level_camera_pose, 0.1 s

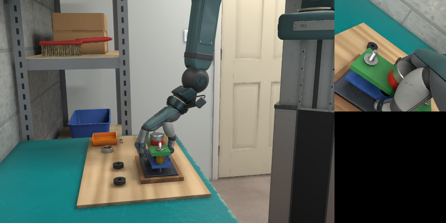R -30 304 855, 1 99 -16, -99 -2 -17, 42, tips 15 19 124, 24 75 125, 7 76 125. Base. Camera 350, 0 21 98, 100 1 0
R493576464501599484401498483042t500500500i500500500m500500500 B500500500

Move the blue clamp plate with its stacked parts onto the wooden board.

R493575464501599484401498483027t503537488i498479495m499480493
